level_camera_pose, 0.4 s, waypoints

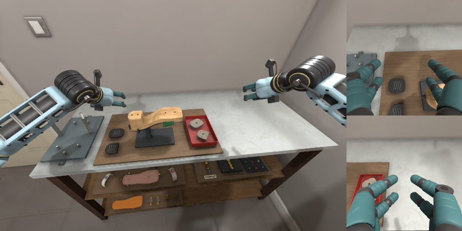R 320 285 478, -8 69 72, 99 0 11, 21, tips 19 -19 131, 19 19 131, -19 19 131, -19 -19 131. L -262 317 472, -4 69 73, 100 0 6, 82, tips 19 49 131, 19 -49 131, -19 -49 131, -19 50 131. Base. Camera 534, 0 64 77, 100 0 0
R580571369492569572599500511021t500500500i500500500m500500500r500500500 L435579368496569573600500506082t500500500i500500500m500500500r500500500 B500500500

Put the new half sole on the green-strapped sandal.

R580571369492569572599500511022i500501500 L427614368493569572599500510083
